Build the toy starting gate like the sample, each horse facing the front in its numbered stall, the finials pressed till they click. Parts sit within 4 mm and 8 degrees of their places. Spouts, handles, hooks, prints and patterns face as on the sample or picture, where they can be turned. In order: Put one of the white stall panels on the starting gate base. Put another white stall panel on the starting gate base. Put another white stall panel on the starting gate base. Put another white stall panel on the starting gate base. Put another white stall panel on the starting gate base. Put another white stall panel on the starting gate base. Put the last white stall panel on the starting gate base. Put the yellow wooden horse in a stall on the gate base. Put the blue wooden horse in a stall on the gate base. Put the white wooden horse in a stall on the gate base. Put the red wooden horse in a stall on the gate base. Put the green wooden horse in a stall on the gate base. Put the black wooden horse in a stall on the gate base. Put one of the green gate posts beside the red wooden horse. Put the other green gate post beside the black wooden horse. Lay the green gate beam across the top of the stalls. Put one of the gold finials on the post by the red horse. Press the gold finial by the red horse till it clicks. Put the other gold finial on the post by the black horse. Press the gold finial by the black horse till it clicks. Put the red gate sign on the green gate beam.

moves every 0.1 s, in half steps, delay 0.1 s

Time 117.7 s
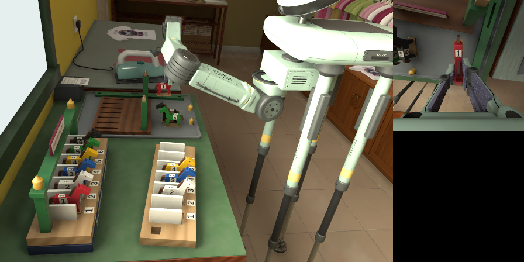C531 R484638590500600501473499596014e498592502

R510426407499504498500
R510440398499506498500
R511456391
R513464386497504499500e544512413
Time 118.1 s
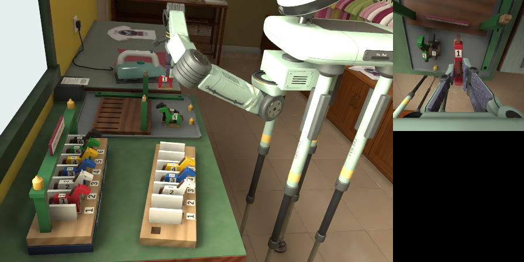C531 R486623571500600501476499597014e505587488

R513472381497504499500
R512478384499506498500
R511484382499506498500e576504416
R512488380497506499500e587500417
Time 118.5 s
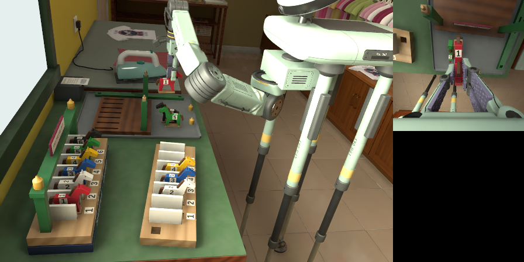C531 R489617548500600501480499598014e515591470

R513490377498504501500e599492423
R512492380500504500500e603492432
R512494380499506498500e603496441
R512494380497506499500e601500451
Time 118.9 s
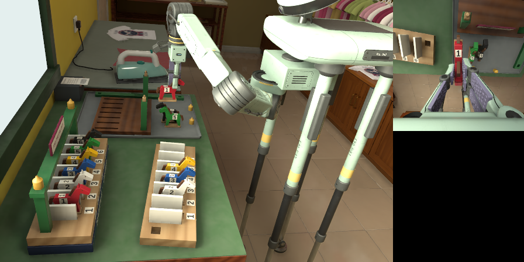C531 R492615523500600501483499599014e535590454

R512492380498506501500e599498461
R512492380e603490470
R511494382500504500500e590498476
R511494382499506498500e584494485
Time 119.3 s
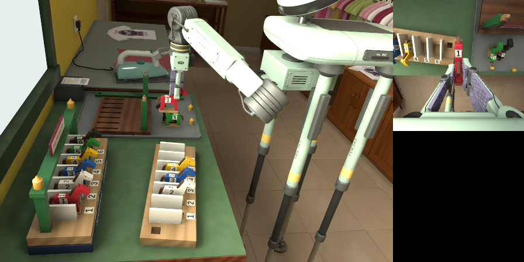C531 R495614498500600501486499599014e556590446

R510494380e574500488
R513492381498504501500e571492496
R513494381498506501500e563496497
R512492380498506501500e551496500
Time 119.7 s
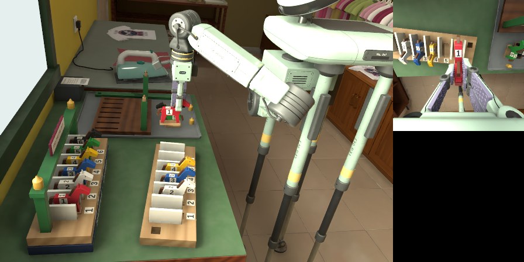C531 R498613474500600501490499600014e572589443

R511494382498506501500e540498501
R511494382e529500500
R512494380497504499500
R510494380497506499500e511502499
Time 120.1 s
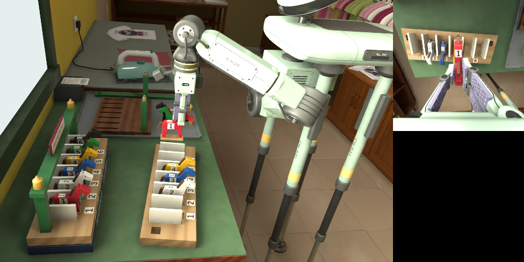C531 R501611450500600501494499600014e581589443

R510502380498506501500e506502499
R511512382498506501500e505498502
R512534388e505512496
R508554399497504499500
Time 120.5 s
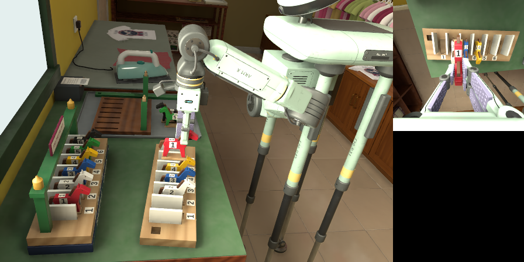C531 R504613425500600501498499600014e583590443

R505578425e510528489
R502592448498504501500e518524492
R501582473e519522493
R499558489
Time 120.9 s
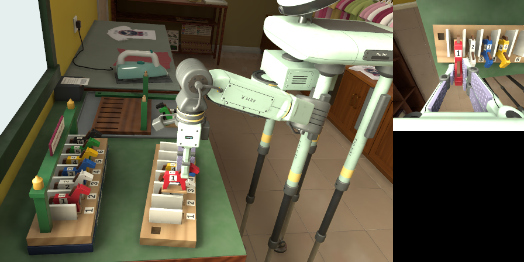C531 R505628411501600501500499600014e585595441

R497530499
R498512501
hold
hold
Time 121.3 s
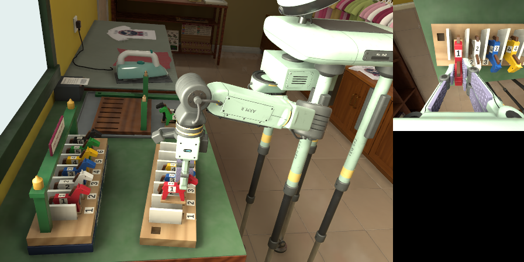C531 R505634410500600500500500600014e587598440

R500516500
R500536500
R500550500
R499552498
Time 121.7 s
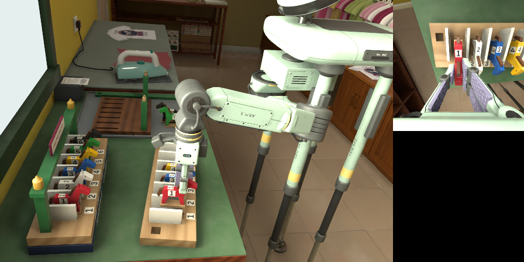C531 R505639411500600500500500600014e587600440

R500542500
R500528500
R500520500
R502518499
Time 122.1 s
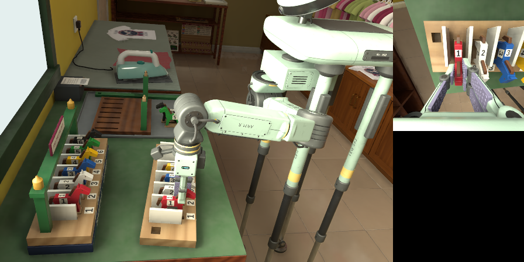C531 R505647411500600500500500600014e589604439

R502512499
hold
hold
R500502500500500500512
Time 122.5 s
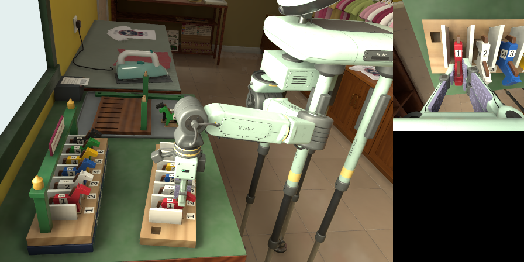C531 R505648410500600500500500600014e589605438

hold
hold
hold
hold
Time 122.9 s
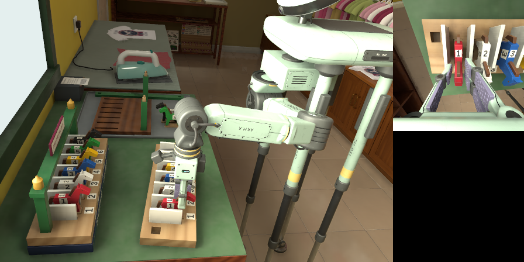C531 R505649410500600500500500600026e589605438

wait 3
R500482500
R498458501
R498428505
R499408516
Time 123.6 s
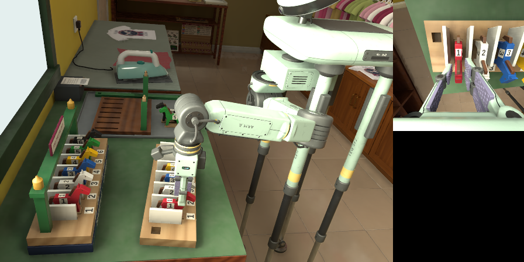C531 R505645410500600500500500600026e589603439

R494408545
R491422575500498500496
R487452599
R486474612501496497500
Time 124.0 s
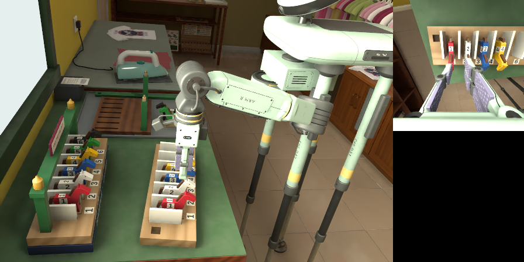C531 R504627419500600500500500600026e587594442

R485494615
R483504620502496499500e493500499
R483508620
R484512618503498501500e478506495
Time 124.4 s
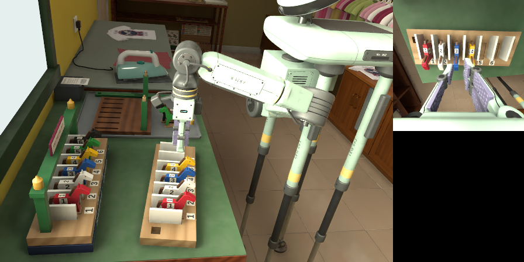C531 R501624442501600500497500600023e587590443

R484512618503496501500e471500498
R484512618e466492503
R485512619502498499500e452498500
R484510622502498499500e439506497
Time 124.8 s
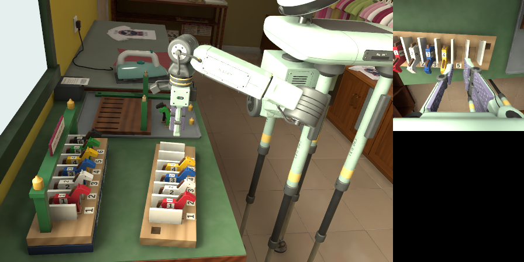C531 R497626465500600500495500600022e581589443

R484510618502496499500e435498504
R484512618e438482514
R484512618501498502500e434478520
R484514618501496502500e417498517
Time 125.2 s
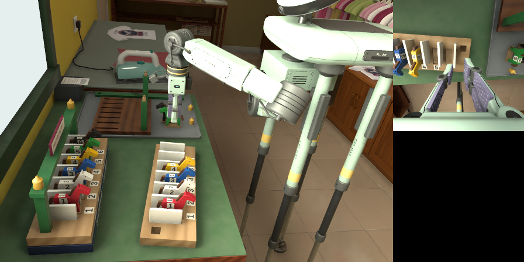C531 R494629490501600500493500600023e569588444

R485514619e406504520
R484516618502498499500e396514524
R484518618502498499500e397508535
R485520615502496499500e394520538
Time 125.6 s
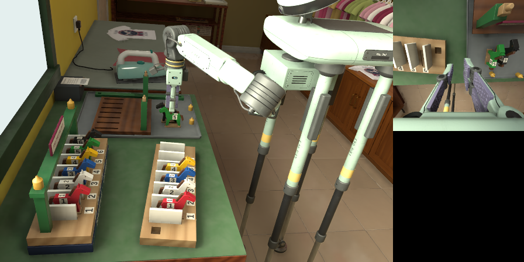C531 R491631514500600499491501600023e550587449

R485524611e405510547
R486530603503498501500e408518549
R490532573e429528537
R495530546e452532520
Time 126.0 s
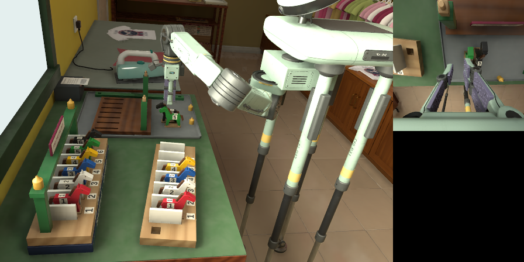C531 R488636536501600500489500599023e530589458

R496520520
hold
hold
hold
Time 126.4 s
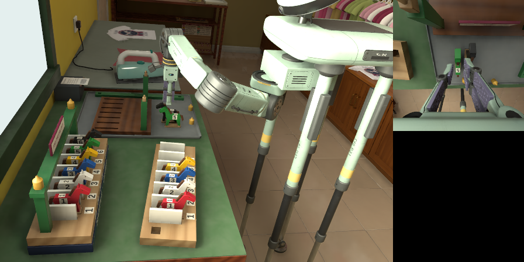C531 R487641543500600500489500599023e523593461

R502516499500498500500
R502532499
R499550498
R499554498
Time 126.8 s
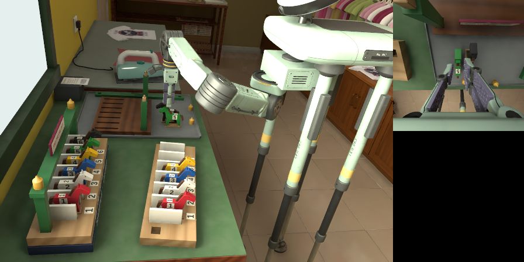C531 R487644543500600500488500599023e523594461

R500546500
R500532500
R500514500
hold
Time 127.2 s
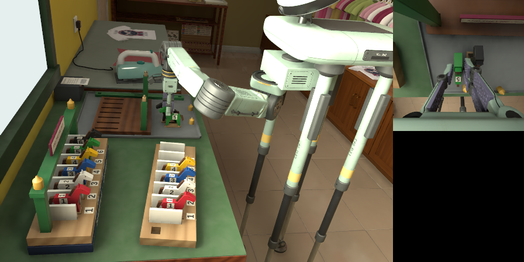C531 R487653542500600500488500599022e522598460

hold
R500500500500500500484
hold
hold
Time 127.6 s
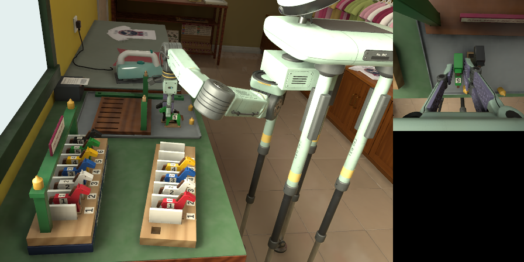C531 R487653542500600500488500599021e522598459

hold
hold
hold
hold
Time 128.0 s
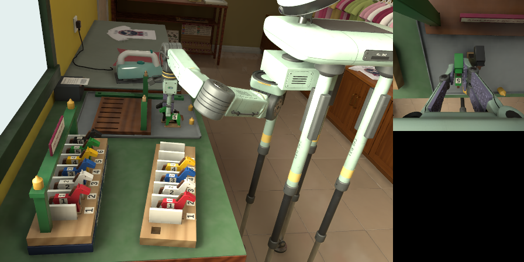C531 R487653542500600500488500599015e522598459

hold
hold
hold
R501480497500502500500
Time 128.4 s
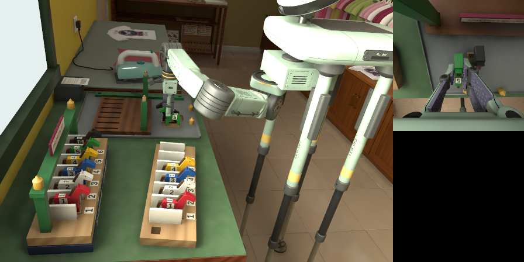C531 R487653542500600500488500599014e522598459

R502462495500508500500
R503446483500520500500
R505444473500530500500
R506450466500538500500
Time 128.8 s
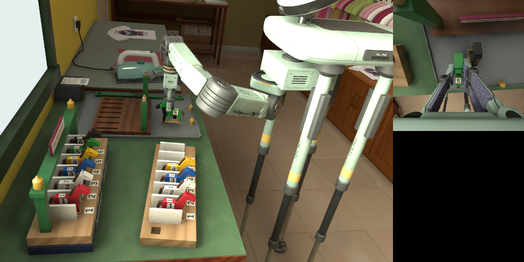C531 R487645540500600500497500600014e524597459

R509460467500540500500
R506470466497542499500
R508474465497542499500e519504484
R508478465500540500500e530492484
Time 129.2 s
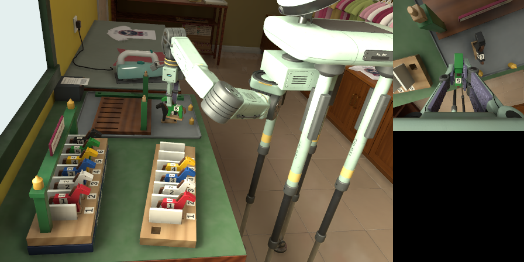C531 R489637533500600500526500596014e528598455

R508480465500540500500e531494481
R507482464500542500500e534488484
R506482466500542500500e533490485
R506484466500540500500e531494486
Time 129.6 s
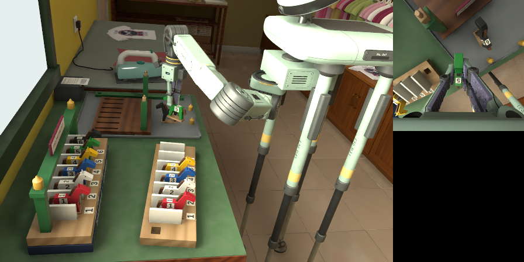C531 R490634526500600500553500585014e534597452

R508484465500540500500e533490487
R508486465499542498500e531496486
R508486465498542501500e532494487
R506490466498540501500e533492489
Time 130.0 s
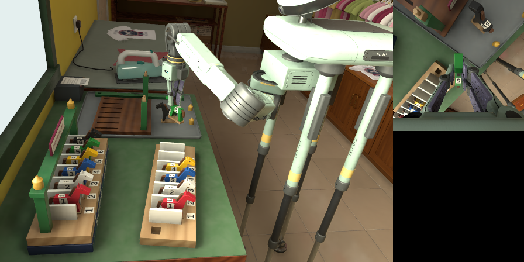C531 R492630519500600500575499566014e541595449

R508488465500540500500e530498488
R508488465499542498500e533494489
R508490465499542498500e530498488
R508490465500540500500e530502488
